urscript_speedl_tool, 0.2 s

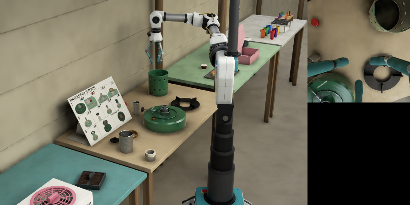R 9 987 2851, 0 100 0, 99 0 12, 45, tips 0 -28 200, 25 14 200, -25 15 200. Base. Camera 1288, 0 41 91, 100 1 0

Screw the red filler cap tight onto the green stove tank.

speedl(in_tool([0.024, 0.014, 0.018, 0.05, -0.04, -0.09]), a=5)
rq_move(194)
set_thumb([0.000, 0.000, 0.000])
set_index([0.000, 0.000, 0.000])
set_middle([0.000, 0.000, 0.000])
set_base([0.000, 0.000, 0.00])
